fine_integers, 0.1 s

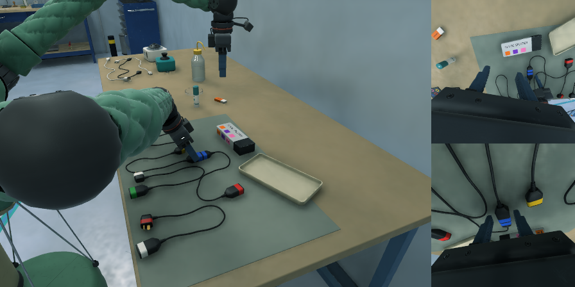R 687 -98 31, 42 8 -91, -19 98 0, 45. L 830 54 239, 0 0 -100, -23 -97 0, 56. Camera 575 -846 532, 21 82 -53, 97 -25 -1
68712,-9773,3085,-2543,26943,585,4509,83041,5424,23905,-31169,3577,73,5605

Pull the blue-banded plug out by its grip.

68900,-9727,1977,-2559,26924,575,4509,83014,5414,23930,-31168,3578,63,5605
